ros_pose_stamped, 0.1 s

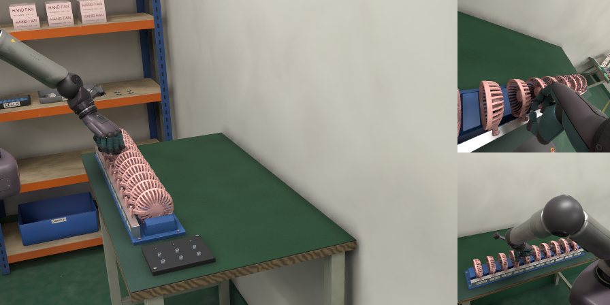R 475 112 863, -1 5 -100, 41 -91 -5, 0, tips 18 36 107, 20 52 108, 6 43 68, -10 40 61, -20 38 56. Base. Camera -249 -1376 1408, 58 74 -32, 77 -63 -5
pose: {position: {x: 0.4748, y: 0.1120, z: 0.8633}, orientation: {x: -0.977, y: -0.209, z: -0.003, w: 0.025}}
gripper: {position: 0.0000}
thumb: {thumb_x: 0.0176, thumb_y: 0.0355, thumb_z: 0.1069}
index: {index_x: 0.0195, index_y: 0.0524, index_z: 0.1084}
middle: {middle_x: 0.0064, middle_y: 0.0434, middle_z: 0.0680}
ring: {ring_x: -0.0096, ring_y: 0.0403, ring_z: 0.0611}
little: {little_x: -0.0200, little_y: 0.0383, little_z: 0.0560}
base: {forward: 0.0000, left: 0.0000, turn_left: 0.000}

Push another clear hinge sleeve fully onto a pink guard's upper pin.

pose: {position: {x: 0.4732, y: 0.1135, z: 0.8626}, orientation: {x: -0.977, y: -0.209, z: -0.002, w: 0.025}}
thumb: {thumb_x: 0.0184, thumb_y: 0.0393, thumb_z: 0.1046}
index: {index_x: 0.0200, index_y: 0.0487, index_z: 0.1062}
middle: {middle_x: 0.0064, middle_y: 0.0435, middle_z: 0.0683}
ring: {ring_x: -0.0098, ring_y: 0.0404, ring_z: 0.0606}
little: {little_x: -0.0197, little_y: 0.0389, little_z: 0.0560}
